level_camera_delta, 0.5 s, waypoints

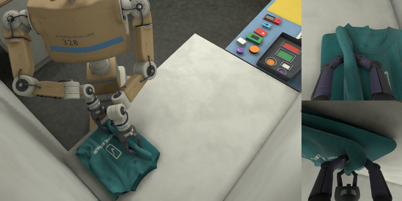R -275 1105 468, 39 79 -48, 58 19 79, 3, tips 0 -10 145, 0 9 145. L -136 1106 343, 31 79 -53, -70 -19 -69, 2, tips 0 9 145, 0 -10 144. Base. Camera 1163, -5 87 49, 100 6 0

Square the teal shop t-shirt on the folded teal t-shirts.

R506491506501500500497t500526485i500465477 L507491506501500500498t500476485i500531481 B500500500
